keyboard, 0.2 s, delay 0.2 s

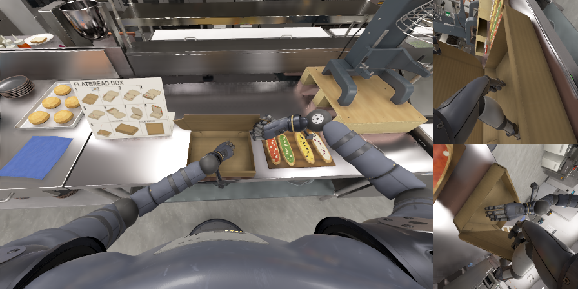R 172 485 422, -51 33 79, -67 42 -61, 30, tips 15 16 107, 16 78 107, 6 44 74, -10 41 66, -22 39 60. L 22 661 375, -24 81 53, -89 3 -45, 96, tips 15 13 123, 22 -107 124, 4 -106 126, -13 -107 121, -28 -104 102. Base. Head -4 57. Camera 676, 0 84 55, 100 0 0

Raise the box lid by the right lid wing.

R> a4 r1 w42 k6 e4 j7 thumb -1 -1 0 L> x9 thumb 0 -1 -1 index -1 1 0
